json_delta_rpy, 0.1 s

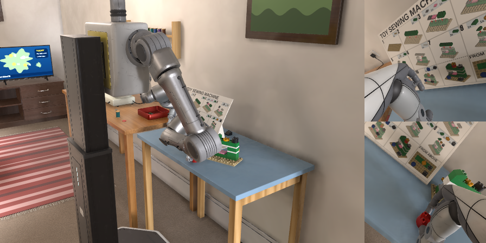R 364 -99 9, 0 0 -100, 100 7 0, 13, tips 16 30 121, 18 72 123, 7 48 77, -11 44 68. L 412 159 113, 0 0 -100, -87 -50 0, 29, tips 15 -19 122, 17 -81 123, 7 -47 80, -11 -44 71. Base. Camera -512 -1299 687, 53 79 -31, 83 -56 -1

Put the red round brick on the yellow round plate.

{"right": {"position": {"x": 0.8, "y": 0.0, "z": 4.7}, "grip": 0.00}, "left": {"grip": 0.27}}
